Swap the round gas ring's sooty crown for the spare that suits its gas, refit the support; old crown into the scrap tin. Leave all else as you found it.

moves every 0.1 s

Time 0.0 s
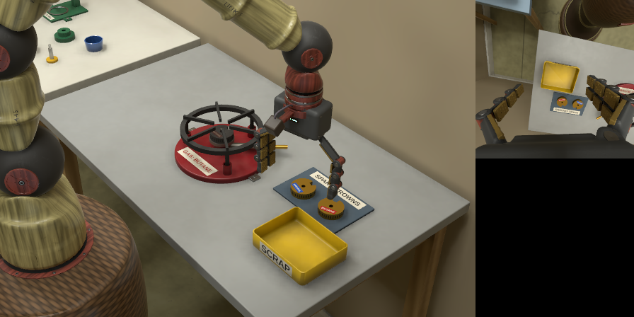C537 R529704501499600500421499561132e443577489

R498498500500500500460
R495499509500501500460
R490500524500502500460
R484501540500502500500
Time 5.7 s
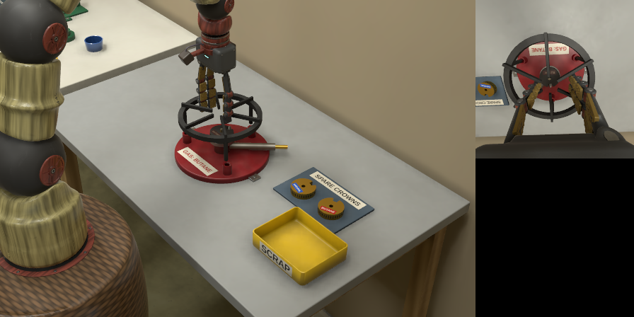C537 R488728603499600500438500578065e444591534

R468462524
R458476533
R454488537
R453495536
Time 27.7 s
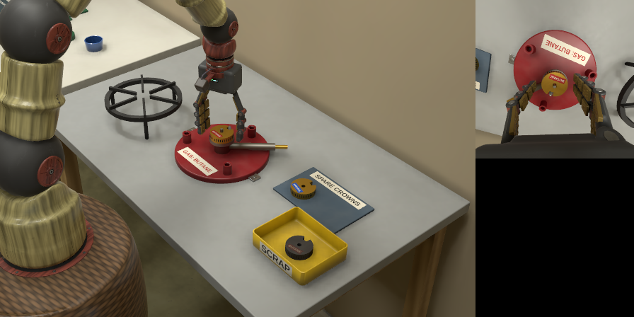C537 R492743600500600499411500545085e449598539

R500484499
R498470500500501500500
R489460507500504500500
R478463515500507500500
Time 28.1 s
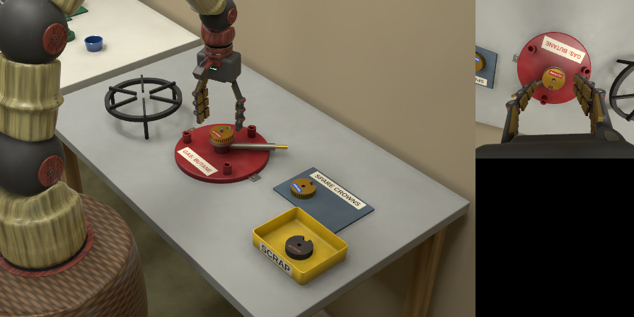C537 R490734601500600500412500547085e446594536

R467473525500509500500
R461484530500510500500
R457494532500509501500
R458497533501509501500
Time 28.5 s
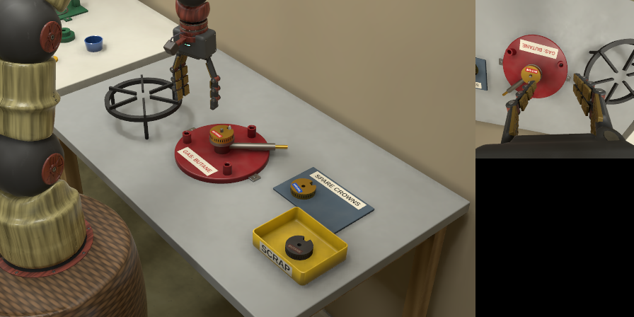C537 R475727613501600499419501558085e438592539

R458498532501509501500
R457498531501509500500
R457498532501509500500
R457499532501509501500
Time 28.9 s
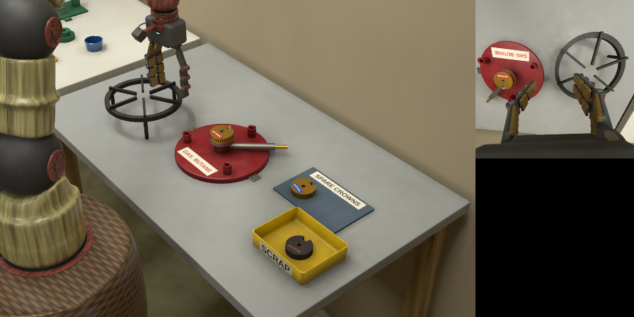C537 R458726626501600499427501568085e431594546

R458501532501509501500
R459503531500509501500
R466506525500508501500
R476509518501506501500
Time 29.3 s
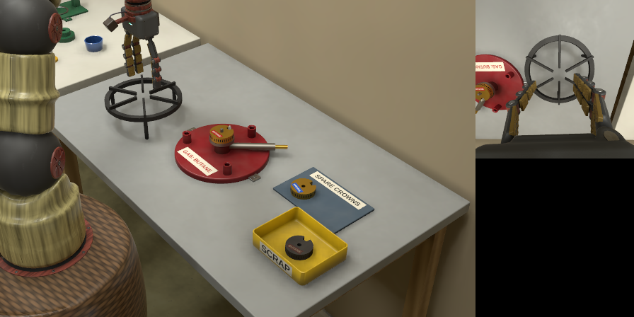C537 R441728640501600499436502577085e425599554

R488507508
hold
hold
hold
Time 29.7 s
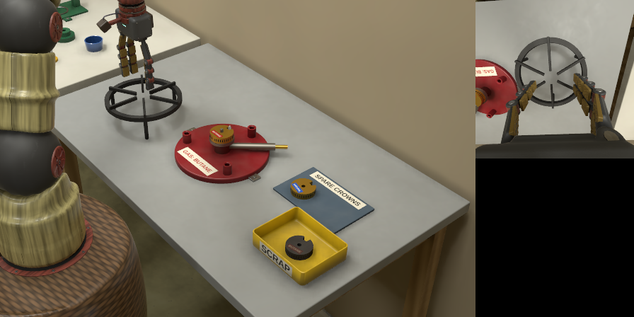C537 R438730642500600499438501578085e424601556

hold
hold
R500508499
R500517499
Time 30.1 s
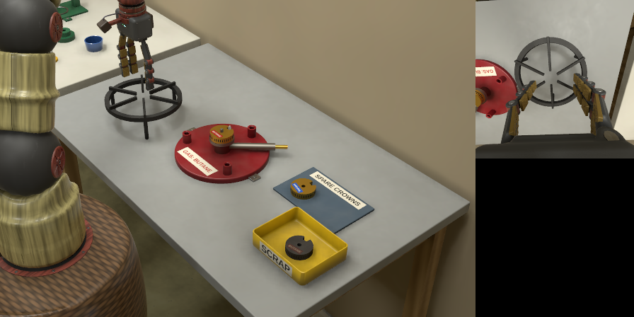C537 R438731642500600500438500578085e424601557

R500523498
R500521499
R500517499
R499513498
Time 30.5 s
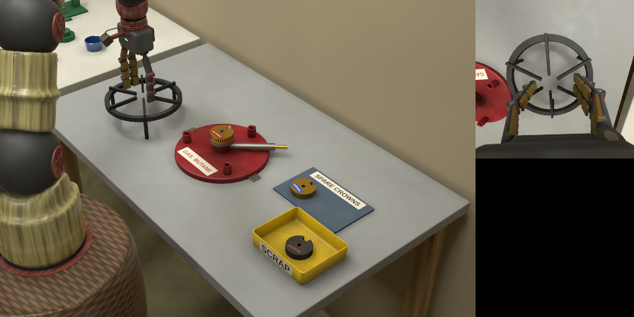C537 R438741642500600499438501578085e424606560

R500506498
R500501498
hold
hold
hold
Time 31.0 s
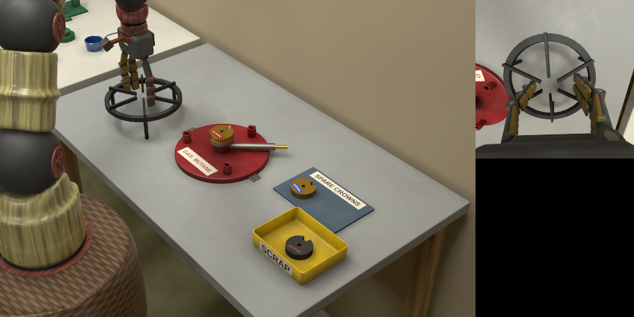C537 R438743642500600500438500578085e424606561

hold
hold
hold
R500497498500500500469
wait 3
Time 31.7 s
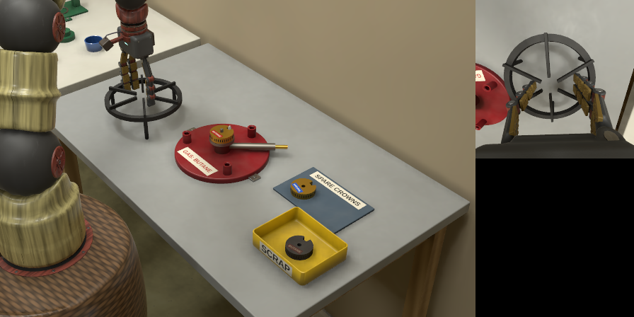C537 R438743642500600499438501578085e424606561

hold
hold
hold
hold
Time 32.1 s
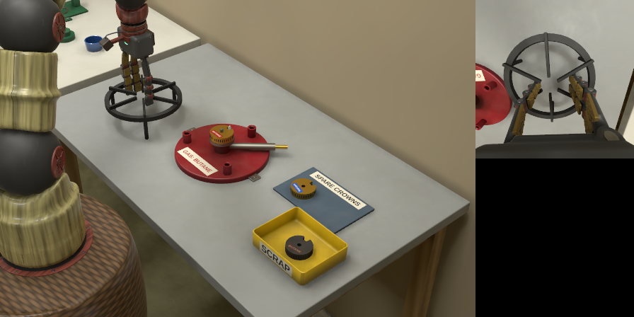C537 R438743642500600500438501578065e424606561

hold
hold
R500491498
R500477498
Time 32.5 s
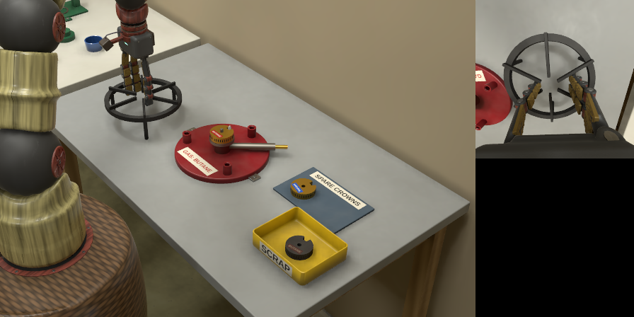C537 R438742641500600499438501578064e424606561

R503459497
R508445494
R518444486
R529454478
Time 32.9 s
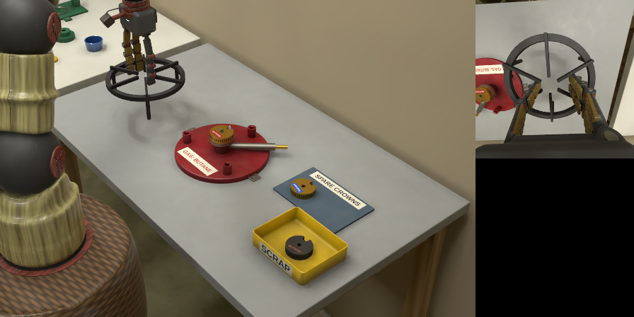C537 R443723638500600500438500578064e425597552

R538469471
R542483467
R544491466
R544494465
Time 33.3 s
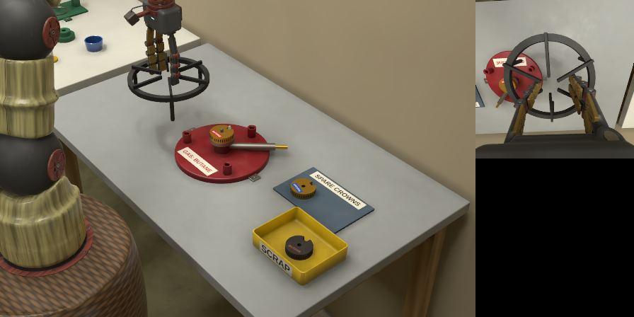C537 R460718625499600500438499578064e430591542

R544495465
R544495465
R544497465499500500500
R544501465
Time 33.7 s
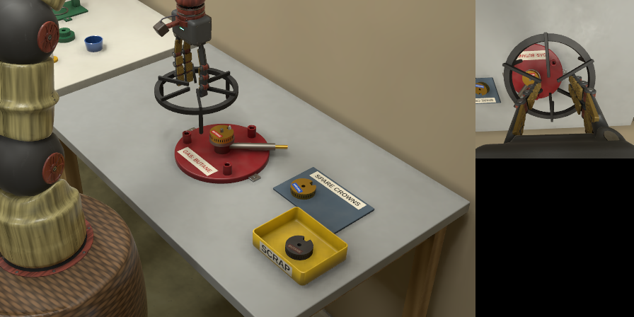C537 R477718612499600500438499578064e437589535

R541509468
R534518473
R523522481
R512520491
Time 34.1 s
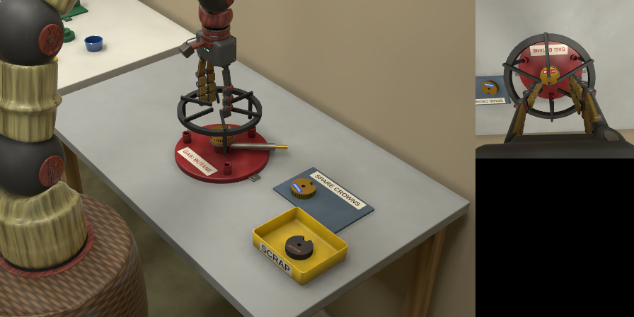C537 R489726602498600500438499578064e444591533

R504512497
R500504499
hold
hold
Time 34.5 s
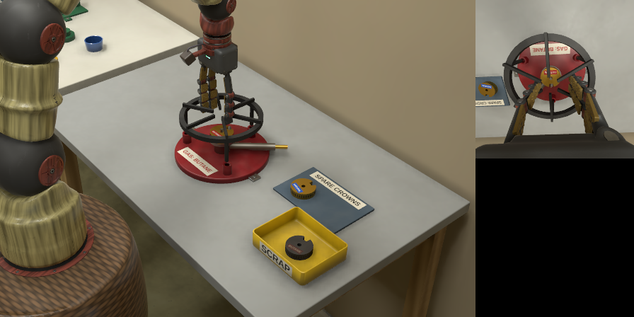C537 R490730602499600499438500578064e445593535

hold
R500502499
R500509499500499499500
R500513499
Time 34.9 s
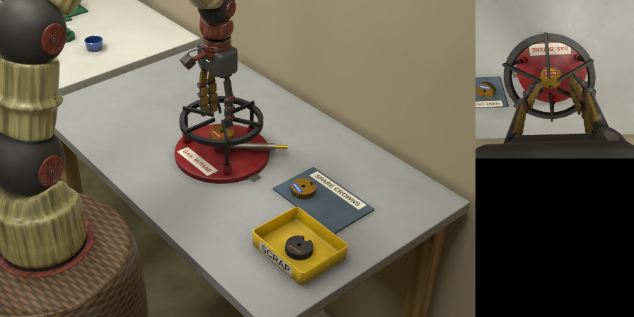C537 R490734602500600500437500578064e446594536

R500512499
R500510498
R500508498
hold
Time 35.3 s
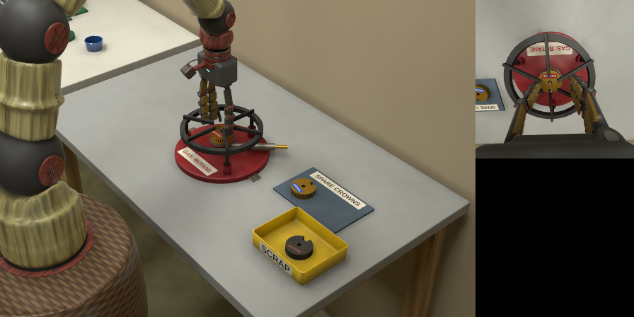C537 R490739602500600500437500578064e447596538

R500497498
Re504501507
hold
hold
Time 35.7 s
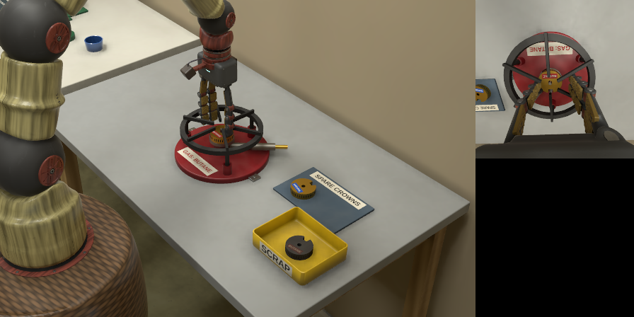C537 R490739602500600500437500578064e448596539

R500499499500500500521
hold
hold
hold
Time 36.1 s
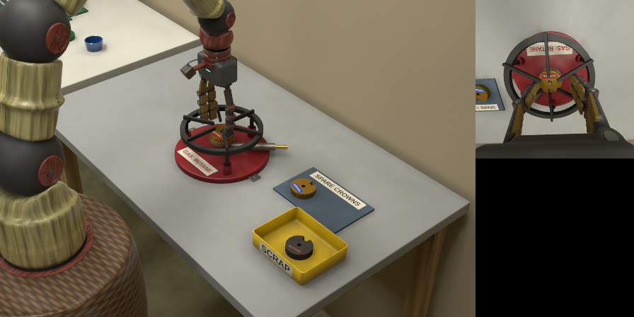C537 R490739602500600500437500578075e448596539

hold
hold
hold
hold
R500485498500500500540
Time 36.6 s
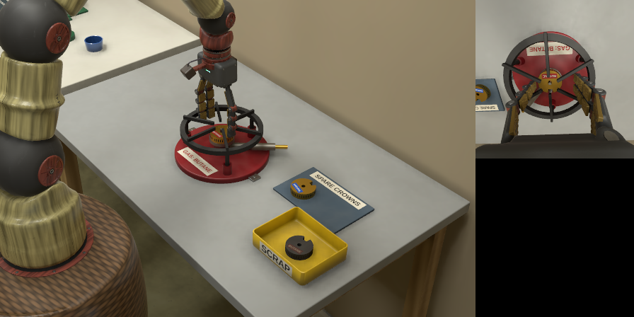C537 R490739602500600499437500578085e448597539

R500471498500500500540
R499456497501500500540
R497452494500500500540
R493450488500500500540
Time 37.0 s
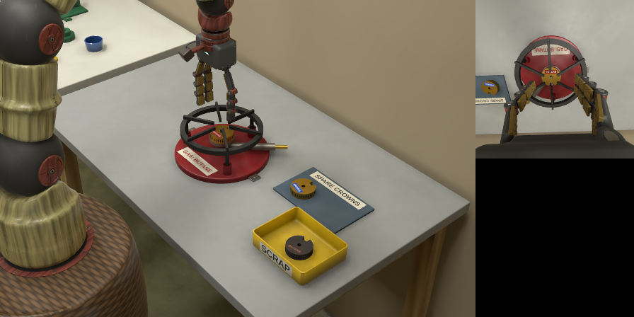C537 R489725601500600500437500578092e443590532

R488454481499500500540
R482461472
R479467467
R481474469
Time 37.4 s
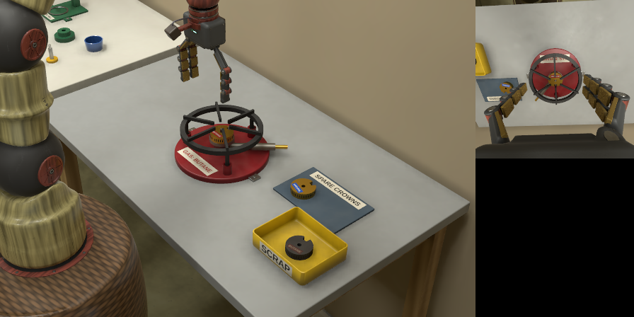C537 R483709592501600500437501578125e434581519

R485481476
R492490486
hold
hold
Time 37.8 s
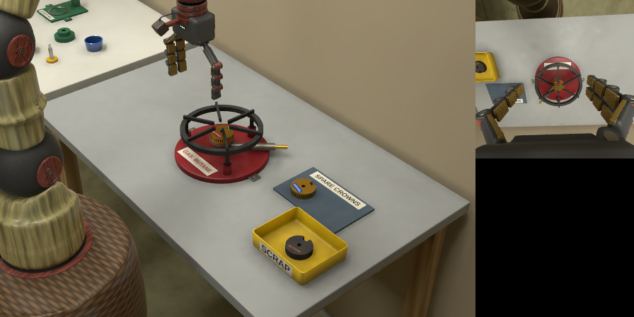C537 R478704585501600500437501578132e429578512

hold
hold
hold
hold
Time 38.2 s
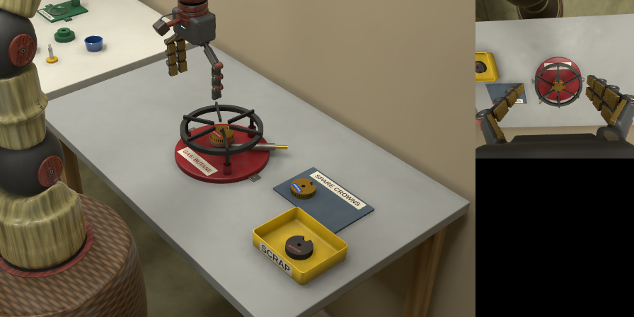C537 R479704586500600499437501578132e429578512

hold
hold
hold
hold
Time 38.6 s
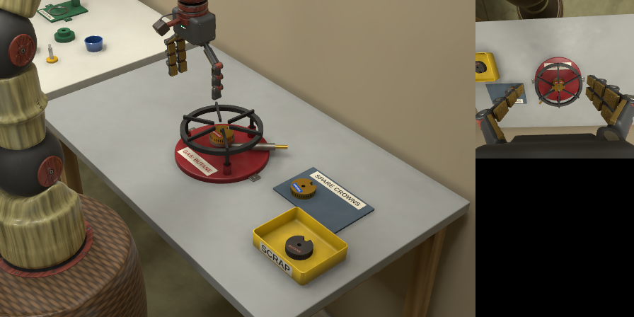C537 R479704586500600499437501578132e430578512

hold
hold
hold
hold
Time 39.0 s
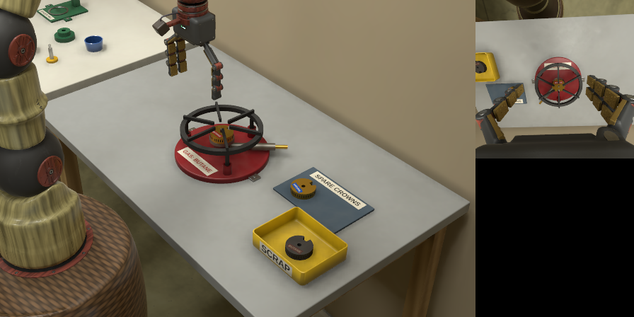C537 R479704586500600499437501578132e430578512

hold
hold
hold
hold
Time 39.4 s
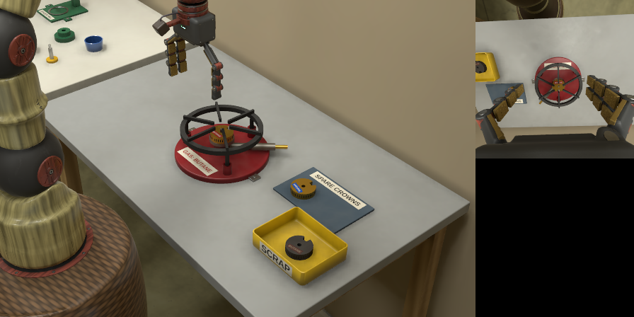C537 R479704586500600499437501578132e430578512

done
